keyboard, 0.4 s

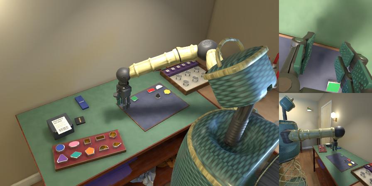R -53 1072 1150, 0 100 -1, -61 1 79, 48. Camera 1156, 3 65 76, 100 -4 0

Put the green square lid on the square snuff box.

> d42 f5 w85 q4
